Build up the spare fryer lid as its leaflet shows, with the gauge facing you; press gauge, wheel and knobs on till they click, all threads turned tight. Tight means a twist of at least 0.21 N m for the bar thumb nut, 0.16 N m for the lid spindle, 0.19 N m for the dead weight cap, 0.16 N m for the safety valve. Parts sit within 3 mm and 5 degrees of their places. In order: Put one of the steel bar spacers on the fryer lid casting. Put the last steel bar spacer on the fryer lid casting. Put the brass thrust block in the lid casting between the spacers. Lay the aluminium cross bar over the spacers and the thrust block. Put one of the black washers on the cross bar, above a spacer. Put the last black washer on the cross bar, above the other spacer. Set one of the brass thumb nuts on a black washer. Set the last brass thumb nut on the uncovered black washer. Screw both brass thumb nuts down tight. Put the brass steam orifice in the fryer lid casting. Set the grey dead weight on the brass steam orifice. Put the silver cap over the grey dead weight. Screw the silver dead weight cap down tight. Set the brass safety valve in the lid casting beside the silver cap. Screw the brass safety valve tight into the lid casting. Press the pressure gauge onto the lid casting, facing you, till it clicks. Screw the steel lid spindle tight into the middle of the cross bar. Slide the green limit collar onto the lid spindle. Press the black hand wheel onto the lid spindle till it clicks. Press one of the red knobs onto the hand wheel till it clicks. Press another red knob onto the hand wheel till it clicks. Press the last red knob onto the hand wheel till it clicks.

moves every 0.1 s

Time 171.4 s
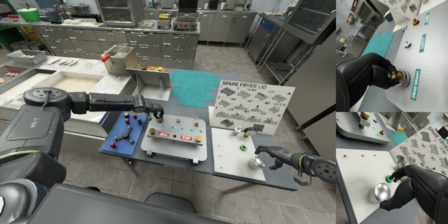C549 R614636290500600500466500594061t512503604i520576605m505576605r492534555l482533550e629558203 L487639356501600505421504438009t513472605i521451605m505450606r492465547l482465542e411564305

L469479506499500500500t500502500i500497500m500498500
L454489509t500503500i500497500m500497500
L445499512498500500500t500508500i500492500m500492500r500500501l500501501
L441503513t500512500i500487500m500488500r500501505l500502504
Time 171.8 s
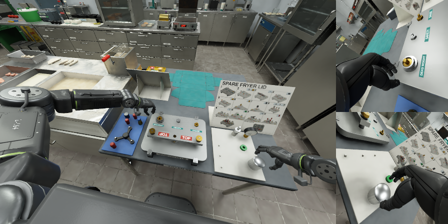C549 R614636290500600500466500594061t512503604i520576605m505576605r492534555l482533550e629558203 L472635360501600503421503438020t513477605i521445605m506444606r492465548l482465543e404559301

L441505513498500500500t500512500i499488500m500489500r500501504
L441505513l501501505
L442504513499501501500m500497499r499499503
L442505513499500501500l500500503
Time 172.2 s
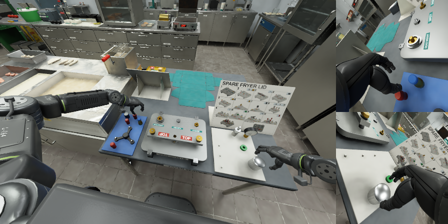C549 R614636290500600500466500594061t512503604i520576605m505576605r492534555l482533550e629558203 L452637365501600502421502439039t513486605i520435605m506435605r492465552l482467548e397562294

L442505513499500501500r500500503e493508492
L443506512499500501500
L452509510
L463513507r500501501
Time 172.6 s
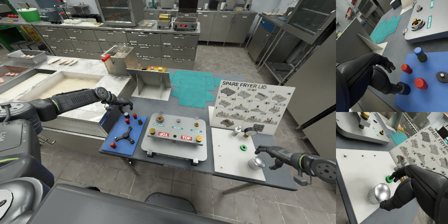C549 R614636290500600500466500594061t512503604i520576605m505576605r492534555l482533550e630558203 L435639368500600500421500439040t513487605i520435605m506435605r492466555l482467550e395565291

L479511504
hold
L498501500500500500500
hold
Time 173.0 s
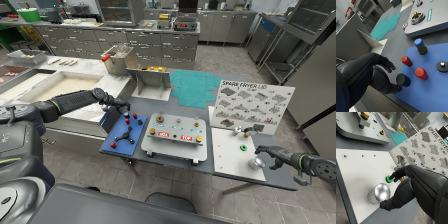C549 R614636290500600500466500594061t512503604i520576605m505576605r492534555l482533550e630558203 L429642370500600500421500439040t513487605i520435605m506435605r492467555l482467550e395568291

hold
L500508499
L501517499
L501523498
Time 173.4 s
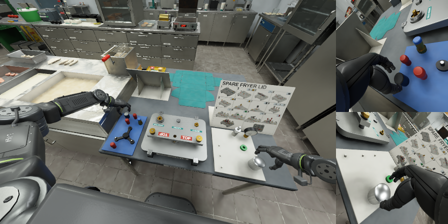C549 R614636290500600500466500594061t512503604i520576605m505576605r492534555l482533550e630558203 L430646370501600500421500439040t513487605i520435605m506435605r492467555l482467550e396569292

L501523498
L501515498
L500508499
hold
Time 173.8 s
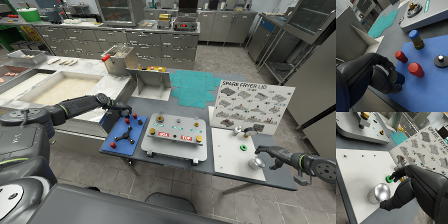C549 R614636290500600500466500594061t512503604i520576605m505576605r492534555l482533550e630558203 L430651369500600500421500439040t513487605i520435605m506435605r492467555l482467550e398573292

hold
L500499499
Lt500496500i500503500m500503500
Lt500491500i500509500m500508500
L500500499t500496500i500504500m500504500
Lt500492498i500503499m500503499r500500499l501500500
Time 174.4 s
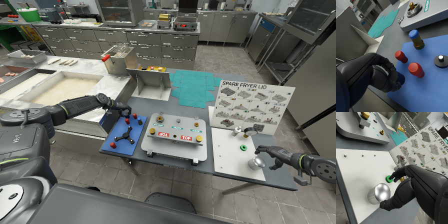C549 R614636290500600500466500594061t512503604i520576605m505576605r492534555l482533550e629558203 L430651369500600500421500439029t513482605i520440606m506439605r492467555l482467550e398573293

Lt501486496i499506498m499506498r500500498l501500498
Lt502479494i499510498m499509497r500500497
Lm500509497
Li499510498m500510497r500500498l500500498
Lr500500498
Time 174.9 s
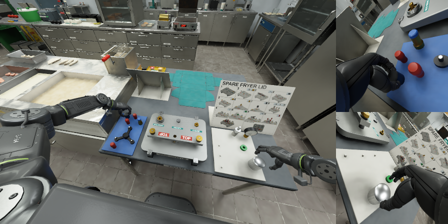C549 R614636290500600500466500594061t512503604i520576605m505576605r492534555l482533550e630558203 L430651369500600500421500439025t513479604i520441605m505441605r492467552l482467547e398573293

Lt501481494i499510497r500500498l501500498
L500497499r500500498l501499498
L500486499
L501473499r500500498l500500498
L506462498e490476496
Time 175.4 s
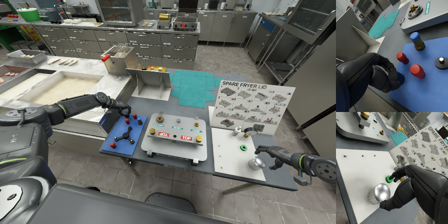C549 R614636290500600500466500594061t512503604i520576605m505576605r492534555l482533550e630558203 L430649369500600500421500439025t513479604i520441605m505441605r492467550l483466545e397571292

L514458496
L527463493
L540471490r500499499l500499499
L551481487
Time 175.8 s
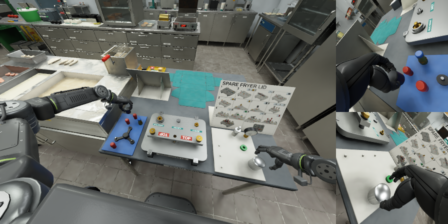C549 R614636290500600500466500594061t512503604i520576605m505576605r492534555l482533550e630558203 L436636368500600500421500439025t513479604i520441605m505441605r492467549l482467544e394563291

L557486486e509487512
L560489485
L560490485r499499500l500499500
L560490485
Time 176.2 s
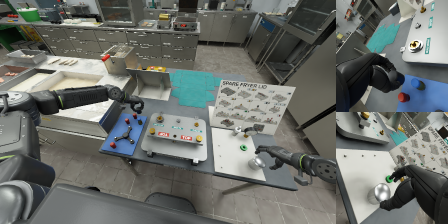C549 R614636290500600500466500594061t512503604i520576605m505576605r492534555l482533550e629558203 L458631363500600500421500439025t513479604i520441605m505441605r492466548l482465543e398558295

L560490485
L560490485e528490523
L558492485r500499499
L549499487
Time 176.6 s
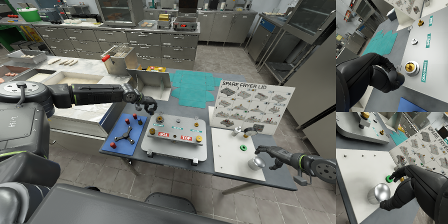C549 R614637290500600500466500594061t512503604i520576605m505576605r492534555l482533550e629558203 L479629358500600500421500439025t513479604i520441605m505441605r491465548l482465543e406556303

L536508490
L521508493
hold
L501500498
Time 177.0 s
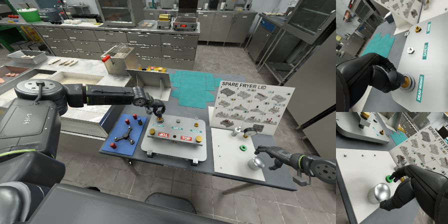C549 R614637290500600500466500594061t512503604i520576605m505576605r492534555l482533550e629558203 L489632356500600500421500439025t513479604i520441605m505441605r491464547l482465543e411558306

hold
hold
L498500498505500500500
L498501497510500501500
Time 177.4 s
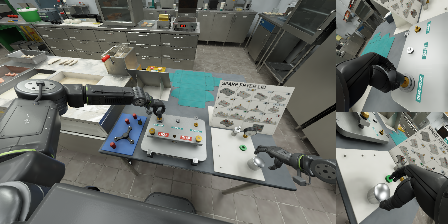C549 R614637290500600500466500594061t512503604i520576605m505576605r492534555l482533550e629558203 L489632356500600501421501439025t513479604i520441605m505441605r491464547l482465543e411558306

L498501496509500501500
hold
hold
hold
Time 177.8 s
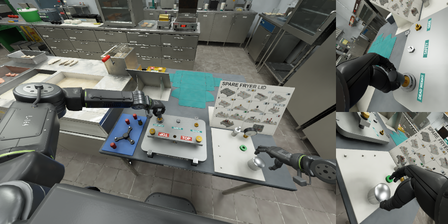C549 R614637290500600500466500594061t512503604i520576605m505576605r492534555l482533550e629558203 L488632356499600509421505439025t513479604i520441605m505441605r491464547l482465543e410559305

hold
L500499500495500499500
L500499502491500499500e510489507
L500498502491500499500
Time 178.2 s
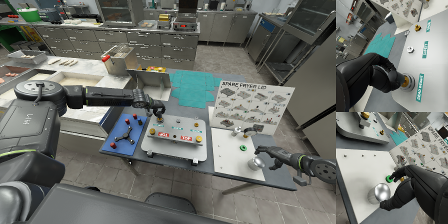C549 R614637290500600500466500594061t512503604i520576605m505576605r492534555l482533550e629558203 L489632356500600502421501439025t513479604i520441605m505441605r491464547l482465543e411558306

hold
hold
hold
hold
hold
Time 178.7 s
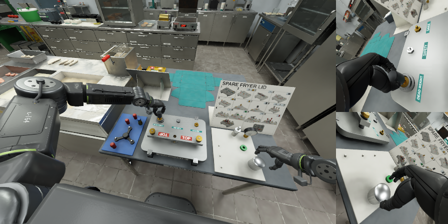C549 R614637290500600500466500594061t512503604i520576605m505576605r492534555l482533550e629558203 L489632356500600500421500439025t513479604i520441605m505441605r491464547l482465543e412556307

hold
L500498499
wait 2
L500499497506500501500
L500499496510500501500
L500499496509500500500
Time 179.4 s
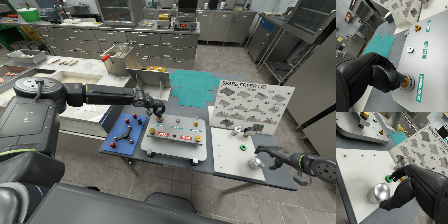C549 R614637290500600500466500594061t512503604i520576605m505576605r492534555l482533550e629558203 L489632356499600503421501439025t513479604i520441605m505441605r491464547l482465543e411556306

L499499497505500500500
hold
hold
hold
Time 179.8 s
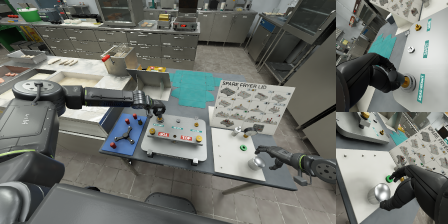C549 R614637290500600500466500594061t512503604i520576605m505576605r492534555l482533550e629558203 L489632356499600509421505439025t513479604i520441605m505441605r491464547l482465543e411557306

L499499500495500499500
L498499502490500499500
L498498502491500499500
hold
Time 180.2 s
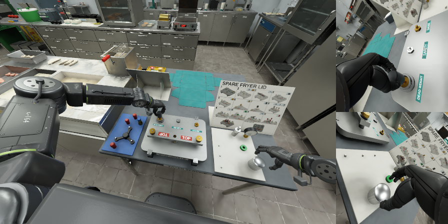C549 R614637290500600500466500594061t512503604i520576605m505576605r492534555l482533550e629558203 L489632356500600501421500439025t513479604i520441605m505441605r491464547l482465543e412555307

hold
hold
hold
L499499497505500501500
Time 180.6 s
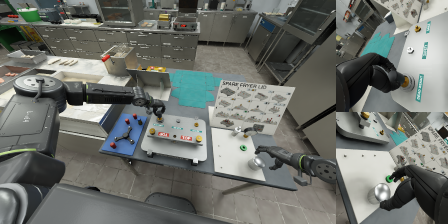C549 R614637290500600500466500594061t512503604i520576605m505576605r492534555l482533550e629558203 L489632356500600500421500439025t513479604i520441605m505441605r491464547l482465543e412555307

L500500496509500501500
L500499496509500501500e495503497
Le500501500
hold
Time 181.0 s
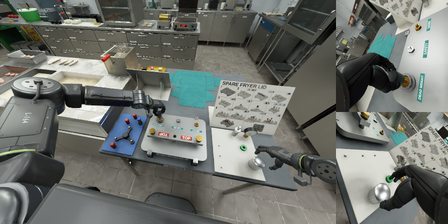C549 R614636290500600500466500594061t512503604i520576605m505576605r492534555l482533550e629558203 L489632356499600509421504439025t513479604i520441605m505441605r491464547l482465543e411556306

hold
hold
L499499501495500499500
L499499502491500498500
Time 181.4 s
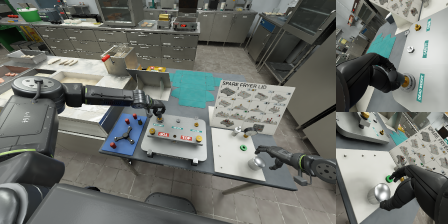C549 R614636290500600500466500594061t512503604i520576605m505576605r492534555l482533550e629558203 L489632356499600506421503439025t513479604i520441605m505441605r491464547l482465543e411555306

L499498502491500499500
hold
L499498500499500500500
hold
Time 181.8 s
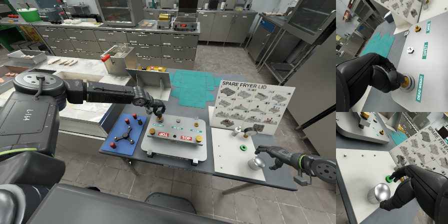C549 R614637290500600500466500594061t512503604i520576605m505576605r492534555l482533550e629558203 L489632356500600500421499439025t513479604i520441605m505441605r491464547l482465543e413553307

hold
L499499497505500500500
L499500495510500501500
hold
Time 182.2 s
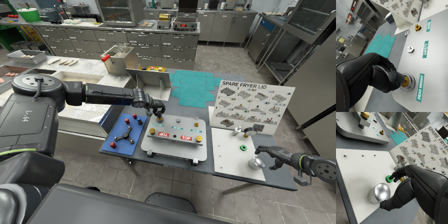C549 R614637290500600500466500594061t512503604i520576605m505576605r492534555l482533550e629558203 L488632356499600507421503439025t513479604i520442605m505441605r491464547l482465543e412554306

L500498497506500500500
hold
hold
hold
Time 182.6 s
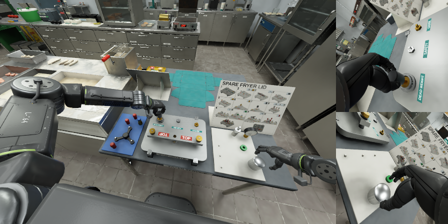C549 R614637290500600500466500594061t512503604i520576605m505576605r492534555l482533550e629558203 L489632356499600510421505439025t513479604i520441605m505441605r491464547l482465543e411555306

L499499499499500500500
L498500501494500499500
L499501503490500499500
L499502502
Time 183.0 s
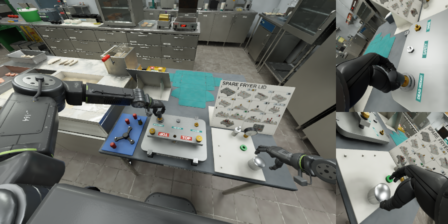C549 R614636290500600500466500594061t512503604i520576605m505576605r492534555l482533550e629558203 L489632356500600502421501439025t513479604i520441605m505441605r491464547l482465543e413554307

L500503501e504502503
L499504499499500500500e501507500
L499505499
L499504499
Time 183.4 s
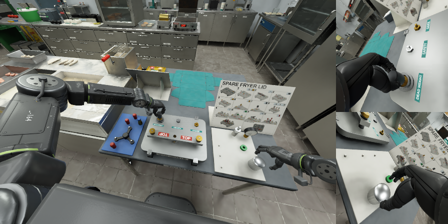C549 R614636290500600500466500594061t512503604i520576605m505576605r492534555l482533550e629558203 L488634356500600500421500439025t513479604i520441605m505441605r491464547l482465543e414555307

L499505499
L500505499
L500505499
L500504499
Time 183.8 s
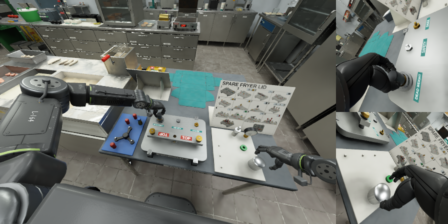C549 R614636290500600500466500594061t512503604i520576605m505576605r492534555l482533550e629558203 L488636356500600500421500439025t513479604i520442605m505441605r491464547l482465543e414556308

L499504499
hold
hold
hold
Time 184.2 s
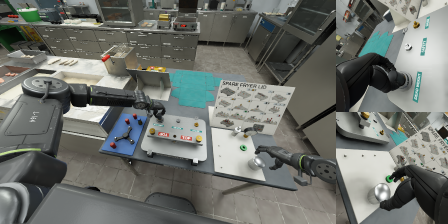C549 R614636290500600500466500594061t512503604i520576605m505576605r492534555l482533550e629558203 L488637356500600500421500439025t513479604i520442605m505441605r491464547l482465543e414557308

R499510499 L499500499t500490498i499505499m500505499
R499521499 L499498499t500501500i500501500m500501500
R499530499 L499491499i500499500m500499500
R500530499500499500500 L499483499t500501500i500498500m500498500
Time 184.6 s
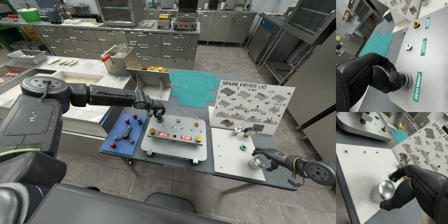C549 R614642290500600500466500594061t512503604i520576605m505576605r492534555l482533550e630558207 L488636356500600500421500439028t513481605i520441605m505440605r491464547l482465543e414556308

R500520499 L500477499t500501500i500497500m500497500
L499476498t500502500i500497500m500497500
L499484498t500505500i500497500m500497500r500501502l500501501
Lr500501505l500502504
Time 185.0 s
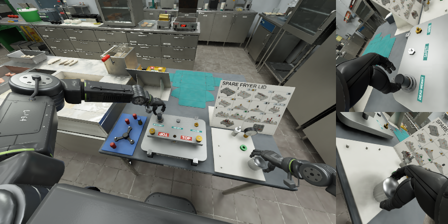C549 R614648290500600500465500594061t512503604i520576605m505576605r492534555l482533550e631558211 L488629356500600500421500439035t513484604i520437605m505436605r492465548l482465543e412553307

L499498499r500500504l500501503
Li500499500r500500503l501501505
Lr500500502
hold
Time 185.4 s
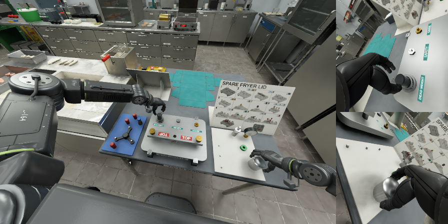C549 R614648290500600500466500594061t512503604i520576605m505576605r492534555l482533550e631558211 L488629356500600500421500439038t513486604i520436605m505436605r492465553l482467549e412553307

Lr500500502
R499500499 Ll500500501
R500500499 Lr500500502
hold
hold
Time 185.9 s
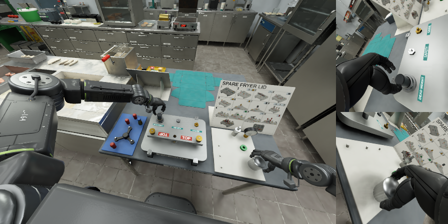C549 R614648290500600500465500594061t512503604i520576605m505576605r492534555l482533550e631558211 L488629356500600500421500439038t513486604i520436605m505436605r492466555l482467550e412553307

Lr500501501
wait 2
Rt500507500i500495500m500495500 L490487496500499500500
R498500500t500511500i500489500m500489500 L478476492
Rt500506500i500498500m500498499l500500499 L460471487500498499500
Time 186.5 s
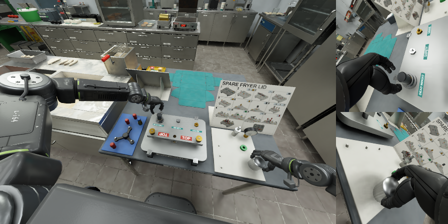C549 R614648290500600500466500594050t512508604i520570606m505570606r492534555l482533550e631558210 L484624355500600500422500438038t513486604i520436605m505436605r492466556l482467550e409551304

Rt501512499i499495500m500495499r500500498l500500498 L447476482500497500500
Rt502520497i499493499m500493498 L438480480500496500500
Rt502521497i499490499m500491498r500500497l501500498 L436482479499496500500
Rt502521497i499488499m500488498l501500498 L435482479499496500500e458499448
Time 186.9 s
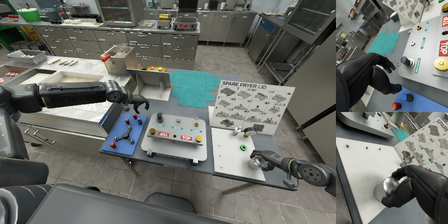C549 R614648290500600500466500594047t512511604i520571605m505571605r492534553l483533548e631558211 L464617348500600501425501434038t513486604i520436605m505436605r492466556l482467550e393549290

Ri499487499m500487498r500500498 L436482478499496500500
Rt502521496m500488498r500500498l500500498 L436482478499496500500
R499497499t501522496r500500498l500500498 L438484478499496500500
R500485499e500496493 L445490481
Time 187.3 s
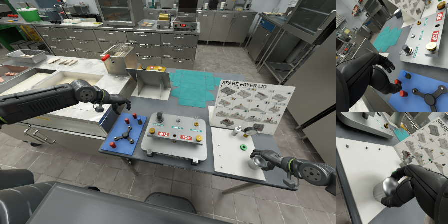C549 R614647290500600500465500594047t512510604i520570605m505570605r492533551l482533546e631558211 L442610341501600501428501431038t513486604i520436605m505436605r492466556l482467550e381552270

R500471499i499489499r500500498l500500498 L456498485499498501500
R500460499 L472502491
R500455499
R499453500r500501499l500501499
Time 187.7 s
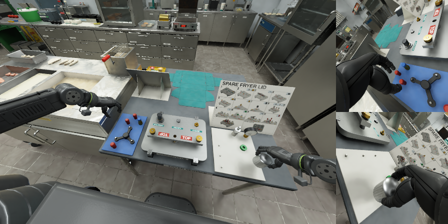C549 R614635290500600500466500594047t512510604i520570605m505570605r492533549l482533544e630557204 L433611339500600500429500430038t513486604i520436605m505436605r492466556l482467550e377555261

R497454501
R487457506 L500499499500499500500
R476461512500499500500
R461473520500496500500r499501499l500501499
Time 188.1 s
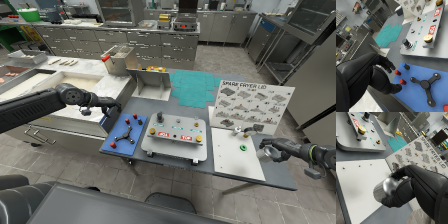C549 R609620293500600500465500594047t512510604i520569605m505570605r492534548l482534543e629557200 L433611339500600500429500429038t513486604i520436605m505436605r492466556l482467550e377555261

R450485526500494500500 L499500499
R443495530500494500500
R440498531500494500500
R440499530500494501500t502522496r500501499
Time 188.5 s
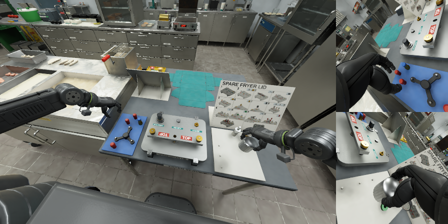C549 R592618302501600500459501591047t512510604i520569605m505570605r491535547l482535543e632556215 L433611338500600500429500429038t513486604i520436605m505436605r492466556l482467550e377555261

R440499529501494501500e500497564
R440499529501494501500e494496567
R440499530501494500500
R440499530500494500500
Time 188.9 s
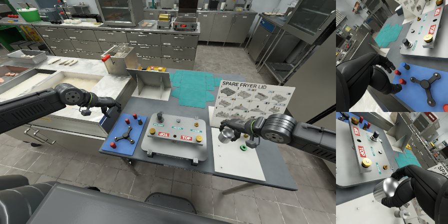C549 R569618314500600500452501588047t512510604i520570605m505570605r491536547l482535542e630555238 L433611338500600500429500429038t513486604i520436605m505436605r492466556l482467550e377555261

R440499531501494500500
R440499530501495500500
R441499530501495501500e468500562
R441499530501494501500
